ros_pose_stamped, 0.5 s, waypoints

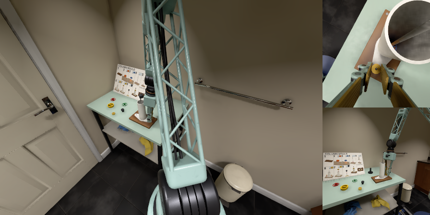R 472 -414 55, 11 4 -99, 35 -94 0, 25. Camera 25 137 740, 41 -66 -63, -85 -53 0
pose: {position: {x: 0.4718, y: -0.4142, z: 0.0552}, orientation: {x: -0.982, y: -0.179, z: -0.059, w: 0.010}}
gripper: {position: 0.0251}

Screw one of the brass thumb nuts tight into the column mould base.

pose: {position: {x: 0.4719, y: -0.4138, z: 0.0552}, orientation: {x: -0.995, y: -0.081, z: -0.057, w: 0.003}}
gripper: {position: 0.0003}
